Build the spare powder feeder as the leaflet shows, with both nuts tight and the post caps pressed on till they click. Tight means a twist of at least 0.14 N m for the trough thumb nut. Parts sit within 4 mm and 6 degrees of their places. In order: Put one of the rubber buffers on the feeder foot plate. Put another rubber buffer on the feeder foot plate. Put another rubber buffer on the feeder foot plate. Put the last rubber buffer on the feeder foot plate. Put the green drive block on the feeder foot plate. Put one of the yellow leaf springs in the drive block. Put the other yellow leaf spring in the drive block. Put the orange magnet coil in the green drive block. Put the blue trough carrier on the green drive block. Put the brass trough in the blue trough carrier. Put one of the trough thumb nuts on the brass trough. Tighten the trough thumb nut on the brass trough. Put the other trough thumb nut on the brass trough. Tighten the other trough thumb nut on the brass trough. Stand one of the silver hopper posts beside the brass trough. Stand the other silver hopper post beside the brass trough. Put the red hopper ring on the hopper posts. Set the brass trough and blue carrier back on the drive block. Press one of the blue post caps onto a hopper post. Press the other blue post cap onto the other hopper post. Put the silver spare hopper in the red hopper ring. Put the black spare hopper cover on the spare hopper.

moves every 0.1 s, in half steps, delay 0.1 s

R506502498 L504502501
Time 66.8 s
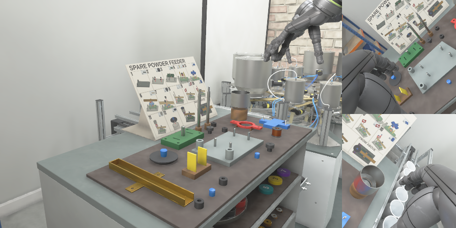C516 R606527540500600500429500570081t513490603i518589604m503590605r489590602l476588586e695484562 L577514427500600500571500430080t513510603i518411604m503410605r489410602l476412586e646487361

B500502500
B501506500
B501513501
L500500500 B502520502
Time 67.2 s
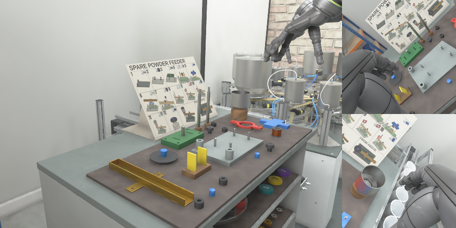C516 R605527540500600500429500570081t513490603i518589604m503590605r489590602l476588586e694484561 L576513426500600500571500430080t513510603i518411604m503410605r489410602l476412586e645487360

R499502498 B502527502
B503533502
B504539502
B504545503
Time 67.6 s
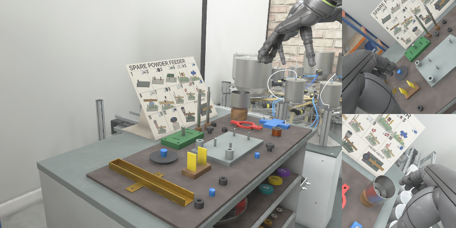C516 R595527531500600500429500570081t513490603i518589604m503590605r489590602l476588586e685484554 L567514417500600500572500430080t513510603i518411604m503410605r489410602l476412586e638487353

B504549503
B505553504
B505557504
B505560504
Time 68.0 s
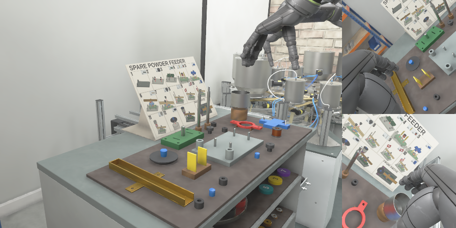C516 R579527517500600500428500569081t513490603i518589604m503590605r489590602l476588586e669484541 L552514402500600500572500431080t513510603i518411604m503410605r489410602l476412586e624487340

B505562504
B506563504
B506564504
B506564504
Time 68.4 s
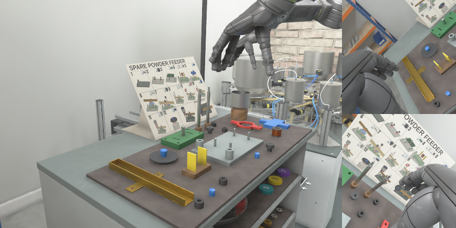C516 R556527496500600500427500568081t513490603i518589604m503590605r489590602l476588586e644484520 L530514381500600500573500432080t513510603i518411604m503410605r489410602l476412586e601487317

B505562504
B505560504
B505559504
B505556504
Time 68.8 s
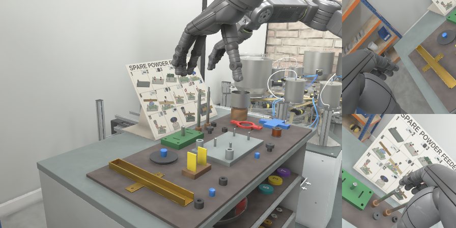C516 R536527478500600500426500567081t513490603i518589604m503590605r489590602l476588586e620484500 L511514363500600500574500433080t513510603i518411604m503410605r489410602l476412586e583488299

B505552503
B505547503
B504542503
B503536503
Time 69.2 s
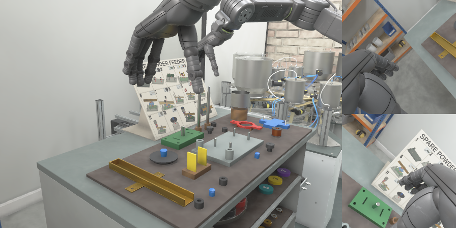C516 R522527465500600500426500567081t513490603i518589604m503590605r489590602l476588586e608484489 L499514350500600500574500433080t513510603i518411604m503410605r489410602l476412586e572488288

B503530502
B502524501
B501517501
B501510501
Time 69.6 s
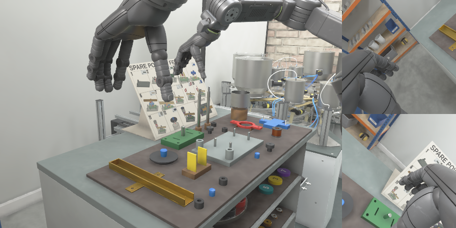C516 R513527456500600500425500566081t513490603i518589604m503590605r489590602l476588586e598484480 L490514341500600500575500434080t513510603i518411604m503410605r489410602l476412586e563488279

hold
R505498503
hold
hold
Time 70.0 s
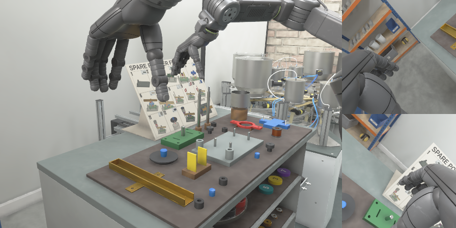C516 R512527455500600500425500566081t513490603i518589604m503590605r489590602l476588586e596484478 L489514340500600500575500434080t513510603i518411604m503410605r489410602l476412586e561488277

hold
hold
Rr500497501
Ri501500500m501500500r500480500l501490505
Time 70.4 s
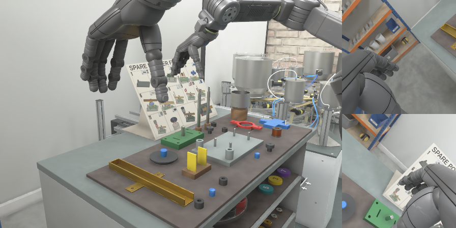C516 R512527455500600500425500566081t513490603i518589604m503590605r489589602l476588586e596484478 L489514340500600500575500434080t513510603i518411604m503410605r489410602l476412586e561488277

Ri502500500r501451484l504464503
Rm502500500r502450462l506447484
Rr502468457l505458462
Rr501491473l502482463
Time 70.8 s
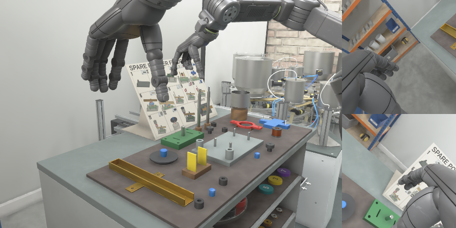C516 R512527455500600500425500566081t513490603i520589604m505590605r491536576l481540581e596484478 L489514340500600500575500434080t513510603i518411604m503410605r489410602l476412586e561488277

Rl501498481
Rr500500498l500501494
R503502497500498500500t500503501i500493501m500496500r500501496l500501497
R506512484500488500500t500509501i500488501m500491500e501494498
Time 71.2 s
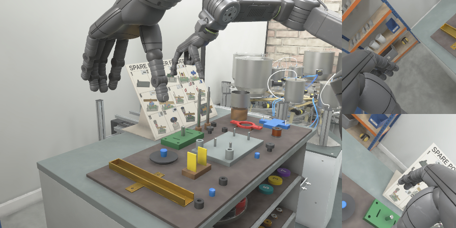C516 R512527455500600500425500566081t513490603i520587605m505589605r491533558l482533551e596484478 L489514340500600500575500434080t513510603i518411604m503410605r489410602l476412586e561488277

R505524467501476502500t500511501i500486500m500488500e502496499
R507536452501464502500t500511500i500489500m500488500r500500499e502508506
R507544440499456502500t500511500i500488500m500488500
R510550435499452502500t500512500i500488500m500488500
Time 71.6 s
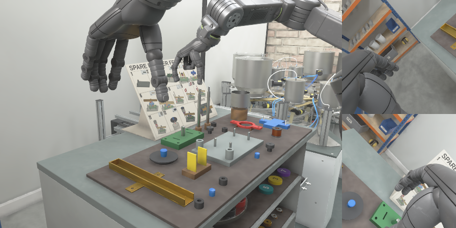C516 R512531450500600501417499556059t513502605i520572605m505576605r491534556l482533550e596484478 L489514340500600500575500434080t513510603i518411604m503410605r489410602l476412586e561488277

R509550431499450502500t500513500i500495500m500488500
R509552431499450502500i500496500m500495500
R508552429499448502500t500503500m500496500
R508552429499448502500t500499500i500499500m500499500
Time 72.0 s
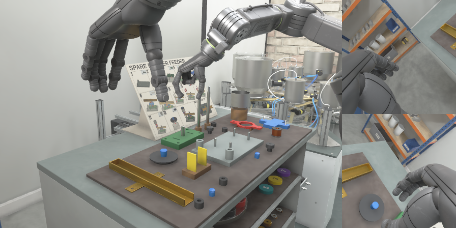C516 R513541437498600500404498527035t513516605i520563605m505564605r491534556l482533550e594490480 L489514340500600500575500434080t513510603i518411604m503410605r489410602l476412586e561488277

R510552428499448502500t501510498i500494499m500493498r500500499l500500499
R508552429499450502500t500502500i500499500m500499500r501500500l501500500e480534497
R508552429499450502500i500501500r501500500e480534495
R508552429499448502500i500502501r500500501l500500501e476534490
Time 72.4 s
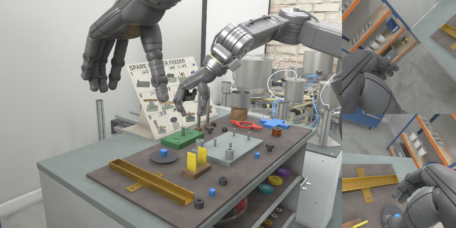C516 R514550425497600499400497498030t513519604i520561605m505561605r492534555l482533550e591496480 L489514340500600500575500434080t513510603i518411604m503410605r489410602l476412586e561488277

R508552429499448502500i500501500r499500500
R509554431499448502500
R509554431499450502500
R509552431499450502500
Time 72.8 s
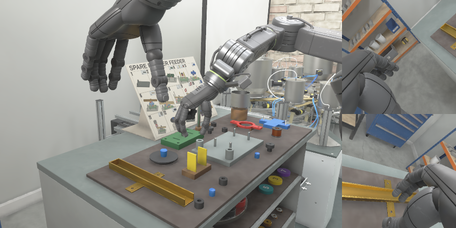C516 R515558414497600498405496470032t513517605i520562605m505562605r491534556l482533550e587502478 L489514340500600500575500434080t513510603i518411604m503410605r489410602l476412586e561488277

R508552429499450502500
R508552429499448502500
R508552429499448502500e471540471
R507552431499450502500e469542465
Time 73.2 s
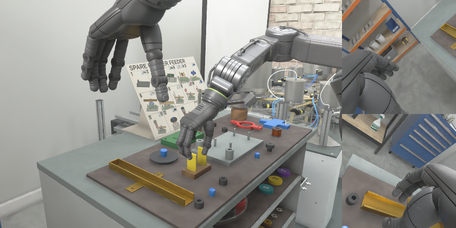C516 R515566403497600497416496447032t513517605i520562605m505562605r491534556l482533550e584507475 L489514340500600500575500434080t513510603i518411604m503410605r489410602l476412586e561488277

R506550436497454503500e472558469
R506550448499464502500e480572475
R506546465499476502500e489570484
Re495550491
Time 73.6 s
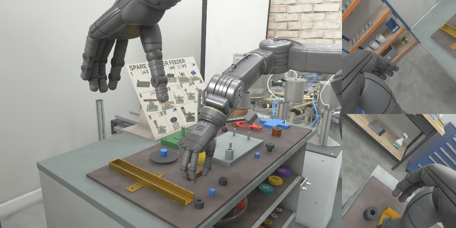C516 R516576393496600496432495427032t513517605i520562605m505562605r491534556l482533550e579519470 L489514340500600500575500434080t513510603i518411604m503410605r489410602l476412586e561488277

R504516493499494502500
hold
hold
R502498501500500500500
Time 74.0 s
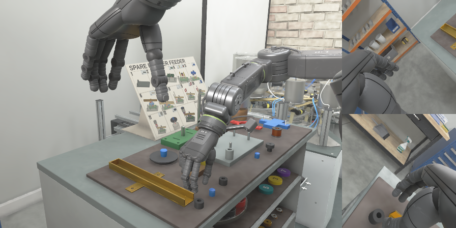C516 R516578392496600495434494425032t513517605i520562605m505562605r491534556l482533550e579522469 L489514340500600500575500434080t513510603i518411604m503410605r489410602l476412586e561488277

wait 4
R504498499
R506498500
hold
hold
hold
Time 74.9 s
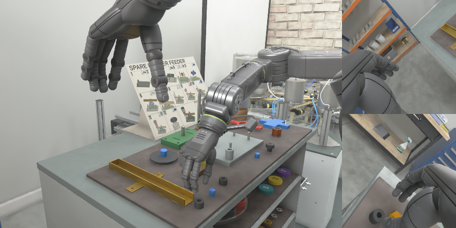C516 R517578392496600495434494425032t513517605i520562605m505562605r491534556l482533550e579522470 L489514340500600500575500434080t513510603i518411604m503410605r489410602l476412586e561488277

hold
R502514499e502520499
R504530499e503548495
R504544499e507564496
R504548501e508568493
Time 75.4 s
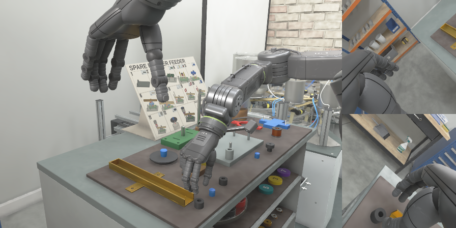C516 R517580392496600495434494425032t513517605i520562605m505562605r491534556l482533550e579528469 L489514340500600500575500434080t513510603i518411604m503410605r489410602l476412586e561488277

R502544501e508556493
R502538501
R502524501
hold
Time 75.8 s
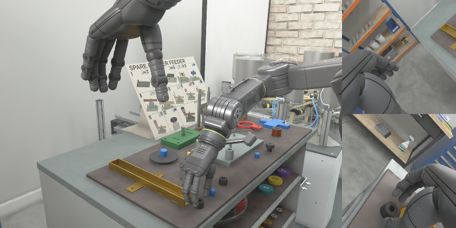C516 R517588392496600495434494425032t513517605i520562605m505562605r491534556l482533550e581535469 L489514340500600500575500434080t513510603i518411604m503410605r489410602l476412586e561488277

R504504499
hold
hold
hold
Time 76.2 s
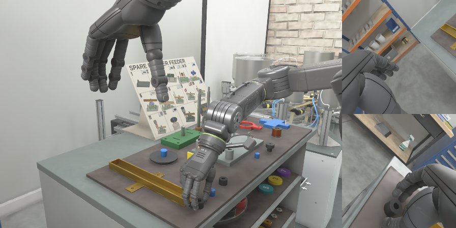C516 R517589392496600495434494425032t513517605i520562605m505562605r491534556l482533550e581536469 L489514340500600500575500434080t513510603i518411604m503410605r489410602l476412586e561488277

Rt500506500i500495500m500494500
R502500501t500512500i500489500m500489500
Ri500489500m500489500
Rt500506499i500498500m500497499l500500499
Rt501512496i499496498m499495497r500500498l501500498
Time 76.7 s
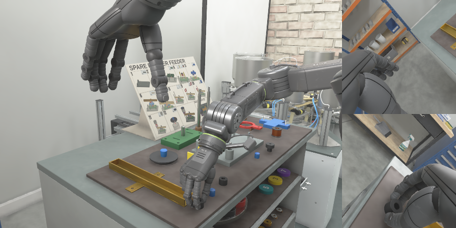C516 R517589392496600495434494425016t513525605i520553606m506554606r491534556l482533550e581536469 L489514340500600500575500434080t513510603i518411604m503410605r489410602l476412586e561488277

Rt502520492i499492497m499491495
Rt502521491i499490496m499489495r500500497l501500498
R502494501t501520492m500488495l501500498
R502474501t501519493i498490497r500500498
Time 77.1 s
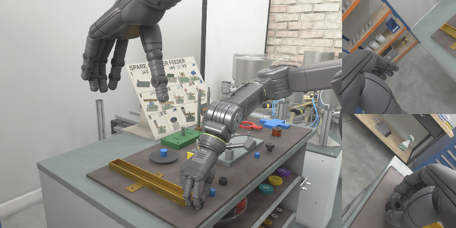C516 R517589392496600495434494425013t514528604i520553605m505554605r491534554l482533548e581536469 L489514340500600500575500434080t513510603i518411604m503410605r489410602l476412586e561488277

R507452508r500500498l500500498
R518436534500502500500r500500498l500500498
R532434568500504500500
R545448597500508500500t501520492r500500498l500500498
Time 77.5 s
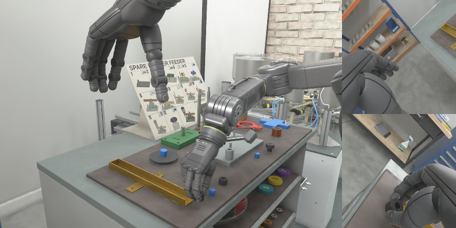C516 R518582395496600495434494425013t513527604i520553605m505553605r492533551l482533546e583531473 L489514340500600500575500434080t513510603i518411604m503410605r489410602l476412586e561488277

R554466615500508500500e578472588
R559482624499510498500
R560490626499510498500r500501498l500501499
R560492626499510498500
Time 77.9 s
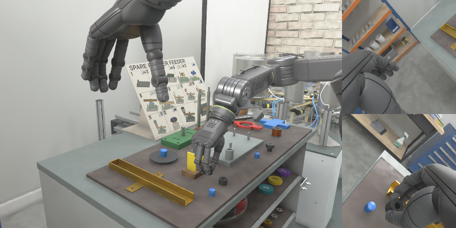C516 R526576413495600496430493429013t513527604i520553605m505553605r492533549l482533544e597528488 L489514340500600500575500434080t513510603i518411604m503410605r489410602l476412586e561488277

R560490628500508500500
R560492628501508498500
R560492628501508498500e610484549
R560492628499510498500
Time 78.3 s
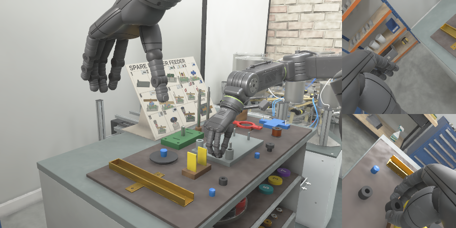C516 R535575434495600496427493432013t513527604i520553605m505553605r492534548l482534543e615527498 L489514340500600500575500434080t513510603i518411604m503410605r489410602l476412586e561488277

R560492626500510500500
R555494617500510500500
R549498603
R533508572t500520493r500501499l500501499
